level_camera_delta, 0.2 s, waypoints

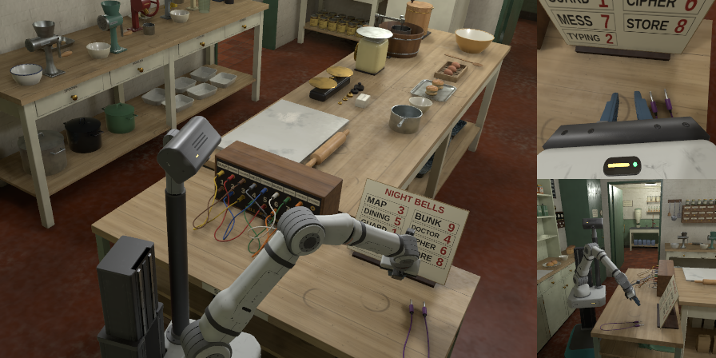R 474 1179 1324, 15 85 50, 95 2 -31, 27. Base. Camera 1297, 3 54 84, 100 -6 0

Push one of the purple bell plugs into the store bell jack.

R549514464499497500500 B501500501
